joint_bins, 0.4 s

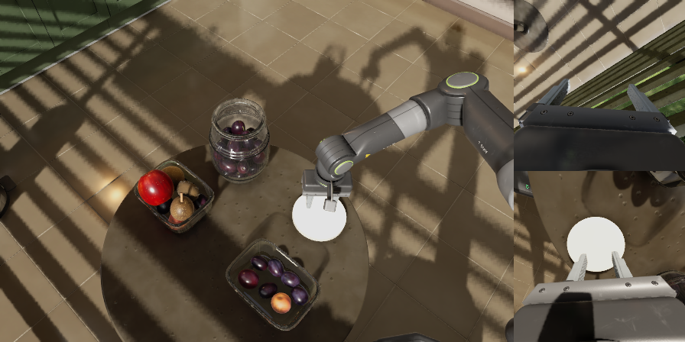R joints -21 71 111 -114 77 -65, 304 -512 85, 0 0 -100, 98 -17 0, 46. L joints 46 10 63 12 -108 7, 641 234 110, 0 0 -100, 0 100 0, 110. Torso joints 693. Camera 555 -64 950, -10 -55 -83, -99 16 2

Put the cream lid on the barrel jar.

131 116 123 119 132 122 108 128 128 128 128 128 128 255 128
